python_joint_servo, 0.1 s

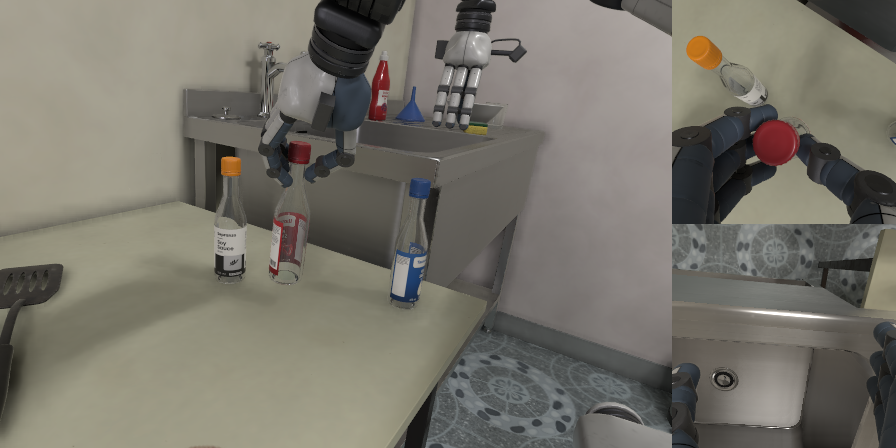R joints 155 53 49 111 -66 -79 -43, 541 -291 259, 0 0 -100, 0 100 0, 126, tips 0 -75 145, 23 74 147, 0 74 147, -23 74 147. L joints 137 36 54 108 -92 -35 99, 666 91 198, 42 -38 -83, -85 -47 -22, 17, tips 0 16 145, 23 -14 146, 0 -18 147, -23 -12 144. Torso joints 112. Camera 429 547 296, 35 -88 -31, -91 -40 9
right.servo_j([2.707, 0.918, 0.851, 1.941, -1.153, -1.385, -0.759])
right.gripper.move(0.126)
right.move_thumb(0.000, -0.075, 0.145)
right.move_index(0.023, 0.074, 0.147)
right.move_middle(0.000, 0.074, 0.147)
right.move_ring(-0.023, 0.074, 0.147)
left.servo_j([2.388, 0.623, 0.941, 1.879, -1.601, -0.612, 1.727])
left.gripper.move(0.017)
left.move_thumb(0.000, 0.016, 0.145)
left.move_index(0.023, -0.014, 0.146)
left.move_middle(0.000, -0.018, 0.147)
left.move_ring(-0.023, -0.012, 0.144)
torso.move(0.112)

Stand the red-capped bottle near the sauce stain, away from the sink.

right.servo_j([2.711, 0.919, 0.852, 1.943, -1.154, -1.387, -0.757])
left.servo_j([2.437, 0.777, 0.908, 2.004, -1.626, -0.638, 1.687])
left.gripper.move(0.002)
left.move_thumb(0.000, 0.009, 0.142)
left.move_index(0.023, -0.012, 0.145)
left.move_middle(0.000, -0.009, 0.144)
left.move_ring(-0.023, -0.012, 0.145)
